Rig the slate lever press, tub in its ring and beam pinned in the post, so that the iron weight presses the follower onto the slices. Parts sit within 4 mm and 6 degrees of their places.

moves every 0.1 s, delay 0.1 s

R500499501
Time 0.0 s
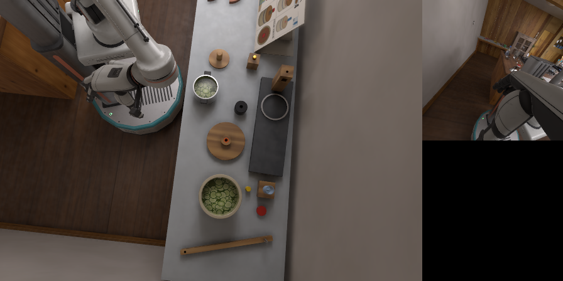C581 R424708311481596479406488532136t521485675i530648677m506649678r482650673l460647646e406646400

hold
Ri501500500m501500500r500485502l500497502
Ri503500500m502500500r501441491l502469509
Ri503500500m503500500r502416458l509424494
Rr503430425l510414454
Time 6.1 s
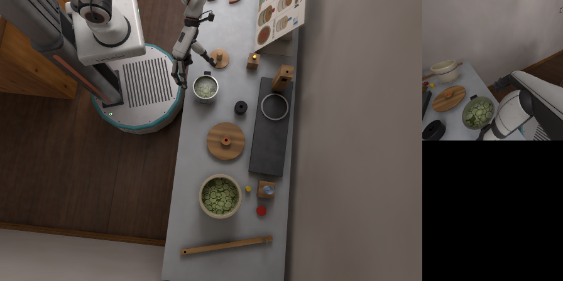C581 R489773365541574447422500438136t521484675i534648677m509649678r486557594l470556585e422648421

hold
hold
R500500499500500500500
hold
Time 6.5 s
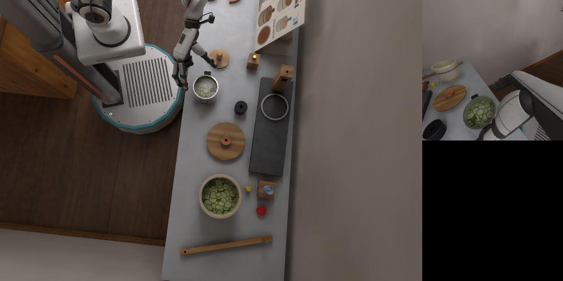C581 R489773365542574448422500438136t521484675i534648677m509649678r486557594l470556585e422648421

R502502497
R506508491
R509514487500499500500
R509515487
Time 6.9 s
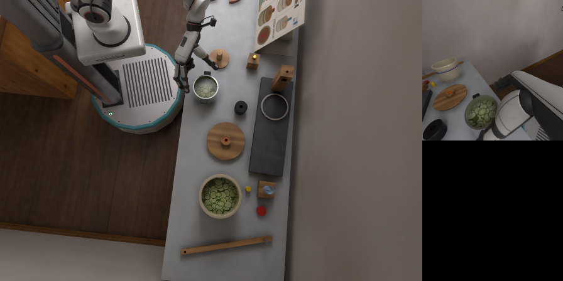C581 R492777362542574448422500437136t521484675i534648677m509649678r486557594l470556585e426650419

R508513489
R506510491
R505508493
R504508494
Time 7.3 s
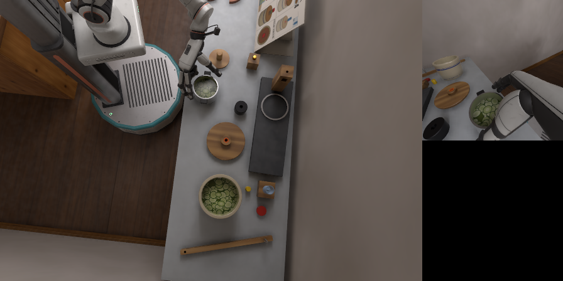C581 R495782357542574448422500437136t521484675i534648677m509649678r486557594l470556585e432653418

R503506495
R501503498
hold
Rt500502500i500495501m500498500
Rt500507501i500490501m500493500
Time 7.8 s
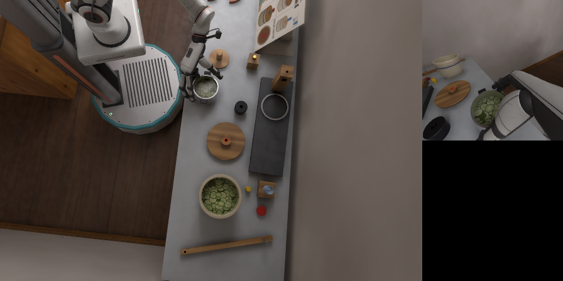C581 R496784356542574448422500437136t521484675i534648677m509649678r486557594l470556585e434654417

Rt500512501i500486501m500488500
Rt500515501i500488500m500488500
Rt500513500i500489500m500488500
Rt500512500i500489500m500488500
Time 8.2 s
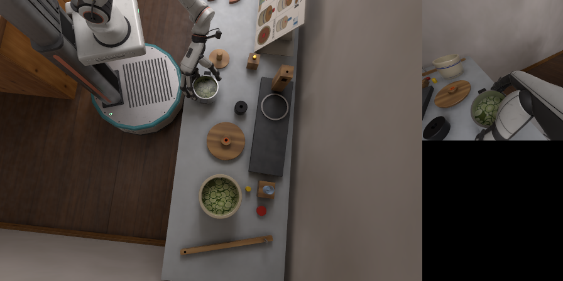C581 R496784356542574448422500437117t521497677i534633678m509638678r486557594l470556585e434654417

Rt500506500i500502500m500488500
Rt500511501i499497501m500498500r500500499l500500499
Rt501524501i499490501m500493500r500500496l500500496
R499499500t502537499i499483501m500487499l501500496
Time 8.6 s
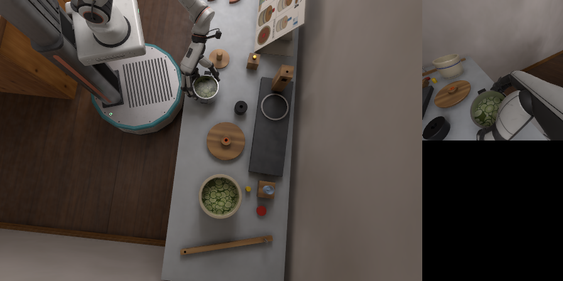C581 R496784356542574448422500437107t521502676i534631678m509630678r486557594l470556585e434654417

Rt502536498i499483500m500485499r500500496l501501496
Rm500484499r500500496l501501496
Rr500500496
Rr500501496l500501497
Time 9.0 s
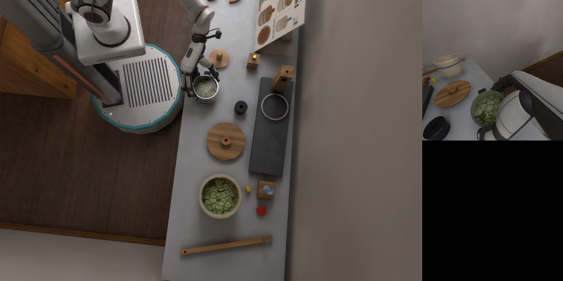C581 R496784356542574448422500437104t522505677i534630678m509631678r486557588l470557579e434654417

Rr500501496l500501497
hold
Rt501534498r500501496l500501497
hold
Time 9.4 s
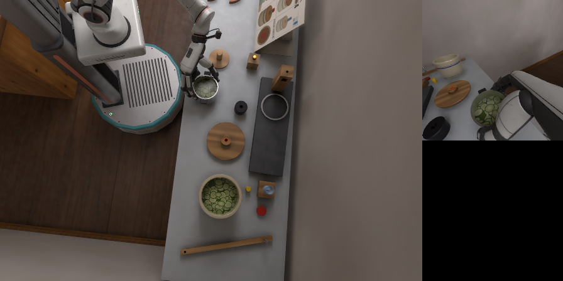C581 R496784356542574448422500437104t522505677i534630678m509631678r486558584l470558576e434654417

R499498501
Rr499502498l500501498
R499498500
hold
hold
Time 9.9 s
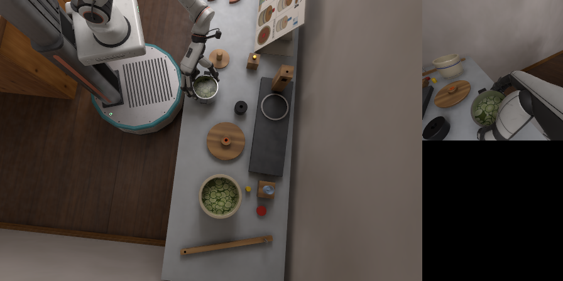C581 R496784356542575448422500437104t521505677i534630678m509631678r486560580l469559572e434654417

R499488500500499500500
R499479500500497500500
R498480498499492500500
R498485495499486500500
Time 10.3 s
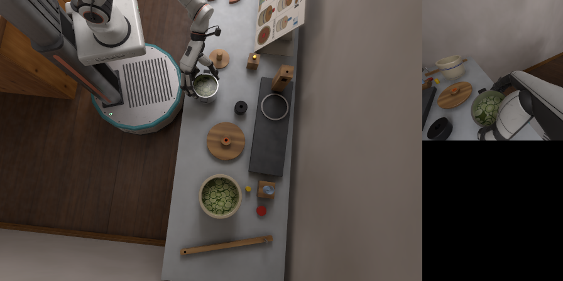C581 R496778356545575451426500432104t520505677i534630678m509631678r486560580l469559572e427651417

R500488491500483500500
R502488488500482500500
R504488484500482499500
R506488482500482499500t504534498r500501500
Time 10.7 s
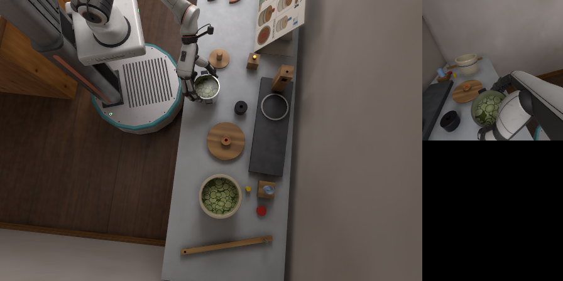C581 R498774352555575463445500417104t520505677i534630678m509631678r486560580l469559572e418647416

R509487480499482500500
R511487479499482500500
R514486478499482499500
R515485478499482499500
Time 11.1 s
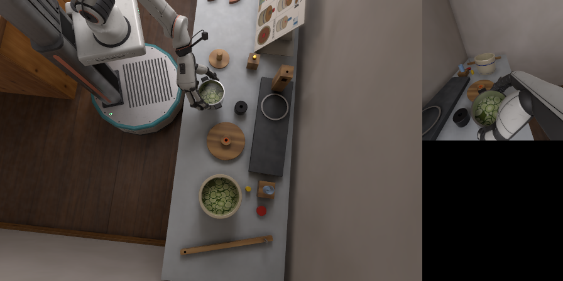C581 R504769343564575483474500403104t521505677i534630678m509631678r486561580l469559572e407644412

R517486480499483500500
R519487481499484499500
R521489484500486499500
R523490487500488499500
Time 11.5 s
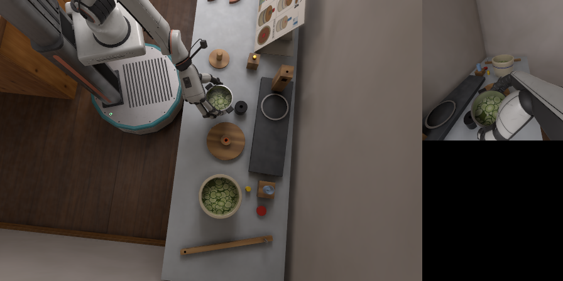C581 R511765337566575498496500400104t521505677i534630678m509631678r486561580l469559572e407644410

R524491489499489499500
R525492491499490499500
R527493493500490499500
R529495494500491499500
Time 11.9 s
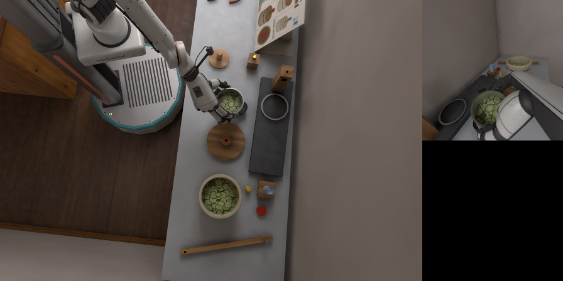C581 R522763333566575509514500401104t521505677i534630678m509631678r486561580l469559572e411646404

R531496496500491499500
R534496498499491499500t505534498
R537498500499492499500
R541499502500492499500
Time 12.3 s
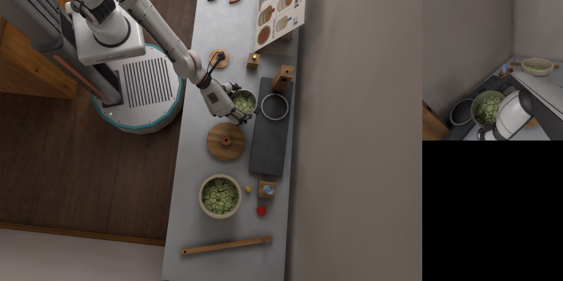C581 R536763332563575518528500404104t522505677i534630678m509631678r486561580l469559572e419650398

R542500502500491499500
R542500502500491499500
R541500504500492499500
R542501505500492498500
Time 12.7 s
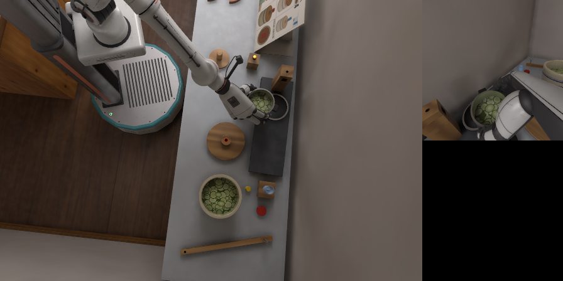C581 R555765333560575527541501409104t523505677i534630678m509631678r486561580l469559572e430656392

R540502504500491498500
R539503504500490499500t502534498
R531503503500490499500
R519503502500491499500
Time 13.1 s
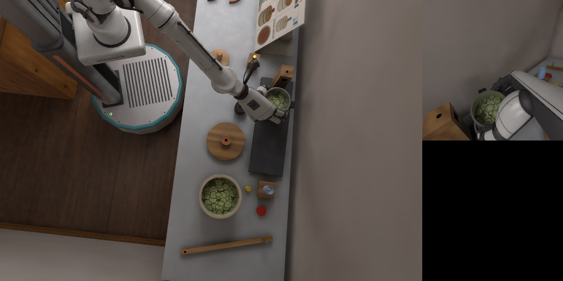C581 R573769336554575537556501417104t522505677i534630678m509631678r486561580l469559572e443668386

R509499501500494498500
R503497500
R500496500
hold
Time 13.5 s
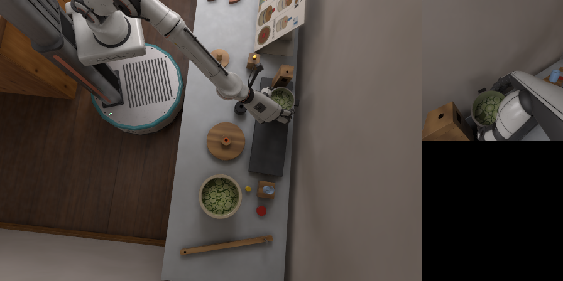C581 R575770336553575540560500420104t522505677i534630678m509631678r486561580l469559572e444671384

hold
hold
R498499501
R498501501
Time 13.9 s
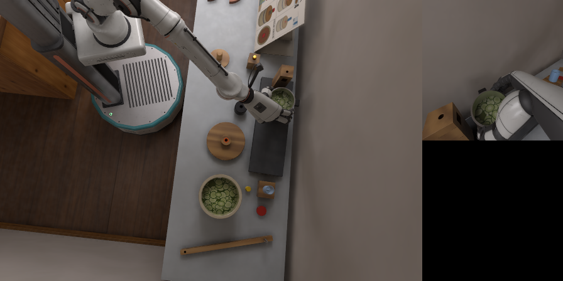C581 R575770336553575540560500420104t522505677i534630678m509631678r486561580l469559572e444671384

R498502501499500500500
R498502501499500501500
R498502501
R498502501
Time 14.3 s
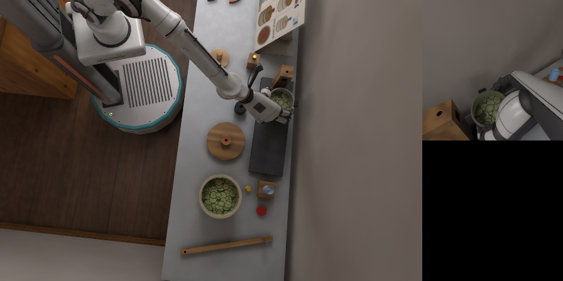C581 R575772336552576539560500420104t522505677i534630678m509631678r486561580l469559572e445671384

R498502501
R498502501
R498501501
R498502501
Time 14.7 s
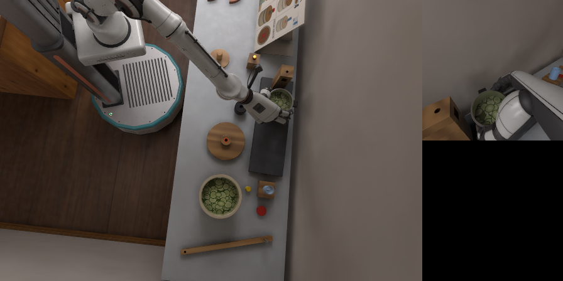C581 R574774336552575539560500420104t522505677i534630678m509631678r486561580l469559572e446672383

R499502500
R499497500
hold
R499497501
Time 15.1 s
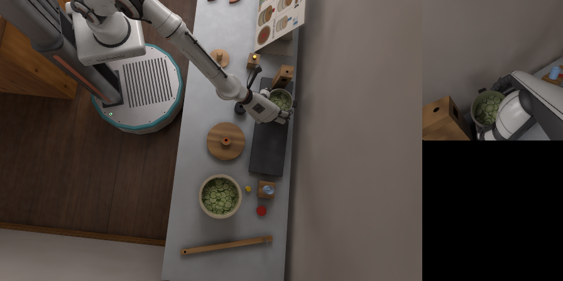C581 R574774336552575539560500420104t522505677i534630678m509631678r486561580l469559572e446672383

hold
hold
Rt501534498
hold
R498497501499500500500
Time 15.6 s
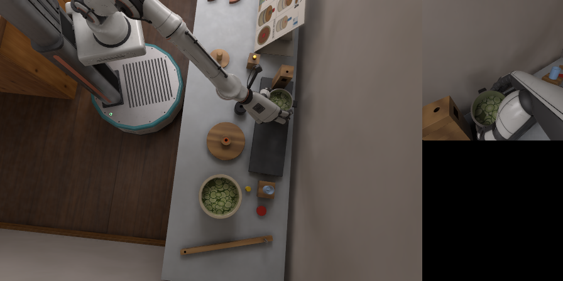C581 R574774336552575539560500420104t521505677i534630678m509631678r486561580l469559572e446672383

R498496501499499501500
hold
hold
R498499500
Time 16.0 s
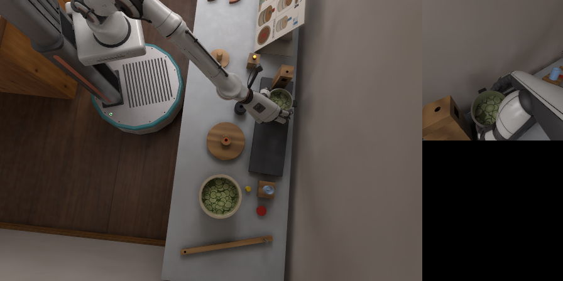C581 R574774336551576539561500421104t521505677i534630678m509631678r486561580l469559572e445672383

R498501500
R498503500
R499503500
R499502500
